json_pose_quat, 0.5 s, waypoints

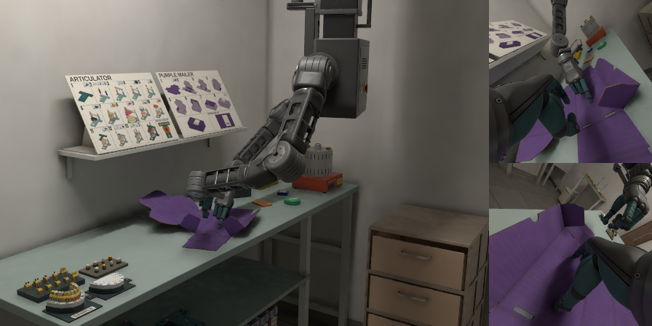R 431 50 14, 18 2 -98, -9 100 0, 68, tips 14 -10 123, 15 103 125, 6 44 74, -10 40 66. L 435 196 93, 17 -30 -94, -15 93 -33, 11, tips 17 -28 106, 17 -66 108, 7 -43 74, -10 -40 65. Base. Camera -300 1972 671, 31 -93 -20, -95 -32 0
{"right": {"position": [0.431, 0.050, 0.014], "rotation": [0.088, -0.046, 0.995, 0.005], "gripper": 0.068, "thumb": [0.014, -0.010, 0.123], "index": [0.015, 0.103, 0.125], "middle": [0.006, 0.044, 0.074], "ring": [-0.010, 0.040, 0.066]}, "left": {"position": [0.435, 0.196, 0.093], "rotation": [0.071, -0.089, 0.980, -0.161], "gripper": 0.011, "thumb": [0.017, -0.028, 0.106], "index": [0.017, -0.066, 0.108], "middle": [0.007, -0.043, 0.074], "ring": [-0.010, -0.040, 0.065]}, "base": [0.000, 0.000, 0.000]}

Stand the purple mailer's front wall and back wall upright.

{"right": {"position": [0.427, 0.044, 0.001], "rotation": [0.085, -0.044, 0.995, -0.006], "gripper": 0.053, "thumb": [0.019, -0.008, 0.122], "index": [0.017, 0.092, 0.127], "middle": [0.007, 0.044, 0.075], "ring": [-0.010, 0.040, 0.067]}, "left": {"position": [0.431, 0.211, 0.127], "rotation": [-0.068, -0.159, 0.945, -0.278], "thumb": [0.017, -0.028, 0.107], "middle": [0.007, -0.044, 0.074], "ring": [-0.010, -0.041, 0.065]}}
